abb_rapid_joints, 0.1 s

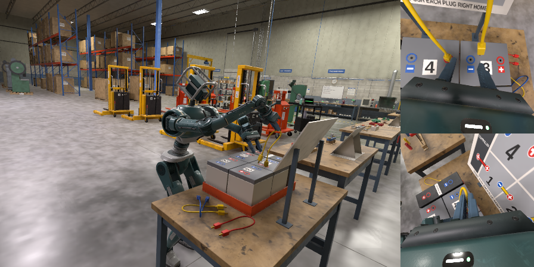R joints 94 16 -56 57 88 -78 -18, 649 -33 453, 38 61 -69, 85 -53 0, 6. L joints 73 10 -61 95 42 -89 46, 555 -45 303, 61 -25 -75, -40 -92 -2, 50. Torso joints 376. Base. Camera 952 -1307 665, -53 82 -22, 83 55 7
T_ROB_R: MoveAbsJ [94.5,16.2,-56.0,56.6,88.0,-77.9,-18.2], vmax, fine, tool0;
T_ROB_R: g_MoveTo 6.1;
T_ROB_L: MoveAbsJ [73.5,10.4,-61.4,95.5,41.5,-89.3,45.8], vmax, fine, tool0;
T_ROB_L: g_MoveTo 49.9;
Set_torso [375.9];
Set_base [0.0,0.0,0.0];

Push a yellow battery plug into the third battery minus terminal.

T_ROB_R: MoveAbsJ [94.5,16.1,-56.0,56.2,88.0,-77.9,-18.6], vmax, fine, tool0;
T_ROB_R: g_MoveTo 0.0;
T_ROB_L: MoveAbsJ [77.6,2.7,-61.8,87.4,40.2,-93.0,49.4], vmax, fine, tool0;
Set_base [-0.1,0.1,0.0];
